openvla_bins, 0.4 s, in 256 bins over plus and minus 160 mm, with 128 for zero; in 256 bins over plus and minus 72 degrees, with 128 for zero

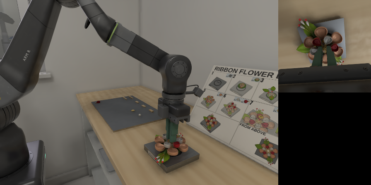R 105 144 524, 1 96 27, 37 24 -90, 10. Base. Camera 346, -1 -96 -27

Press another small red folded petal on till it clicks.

127 134 130 128 128 128 24 128 128 128
